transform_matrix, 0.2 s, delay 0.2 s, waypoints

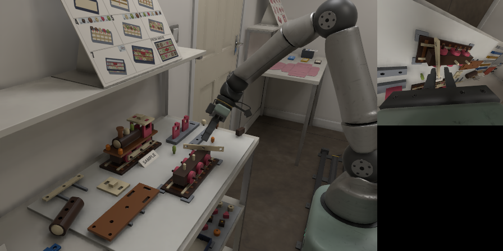R 519 -19 114, 25 52 -82, -42 82 39, 20. Base. Camera 165 837 591, 40 -81 -43, -89 -46 4
matrix: -0.870 -0.424 0.253 0.519 -0.248 0.818 0.518 -0.019 -0.427 0.388 -0.817 0.114; gripper: 0.020
base: 0.000 0.000 0.000

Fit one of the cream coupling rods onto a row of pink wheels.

matrix: -0.798 -0.408 0.444 0.533 -0.289 0.905 0.313 -0.004 -0.529 0.121 -0.840 0.118
base: 0.000 -0.001 0.000
